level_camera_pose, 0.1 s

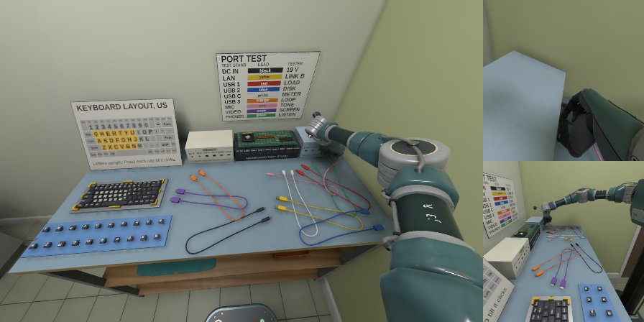R 415 528 569, 10 97 21, 99 -8 -11, 0, tips 15 36 106, 19 54 109, 7 45 63, -10 43 56, -22 42 51. Base. Head -4 45. Camera 569, 0 71 71, 100 0 0
R604632392510597521599492489000t500500500i500500500m500500500r500500500l500500500 B500500500 E500500

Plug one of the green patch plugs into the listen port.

R603632394510597521599492489000t505521486i505479482
